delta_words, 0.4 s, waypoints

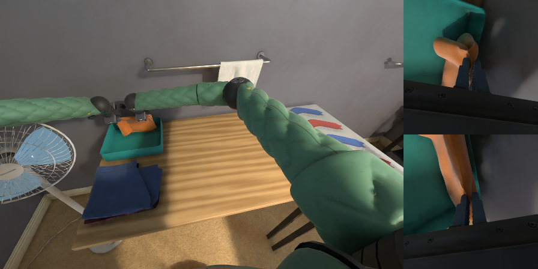R -352 569 761, -12 82 56, -17 -57 80, 7. L -504 568 729, -12 82 56, -17 -57 80, 7. Base. Camera 1492, 0 69 72, 100 -1 0

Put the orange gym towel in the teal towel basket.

R left 4 down 15 away 17 tipaway 0 close 3 L left 4 down 18 away 16 tipaway 0 close 2 B500501500
